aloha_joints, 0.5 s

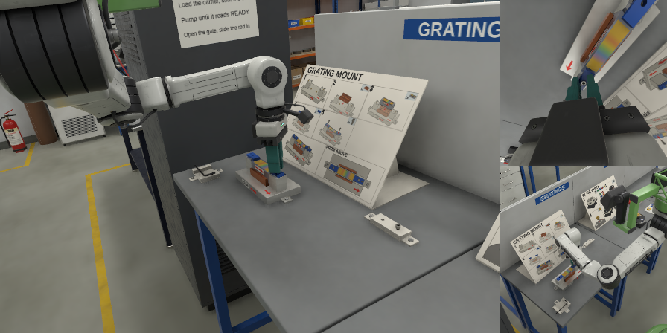R joints -94 68 89 98 -69 -94 -146, 671 300 83, 0 -1 -100, 60 80 -1, 16. Torso joints 486. Base. Camera 425 -443 447, 21 88 -42, 95 -28 -11
[-1.642, 1.183, 1.548, 1.704, -1.196, -1.642, -2.540, 0.17, 0.486, 0.000, 0.000, 0.000]

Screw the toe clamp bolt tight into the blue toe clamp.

[-1.642, 1.181, 1.546, 1.703, -1.193, -1.644, -2.557, 0.00, 0.486, 0.000, 0.000, 0.000]
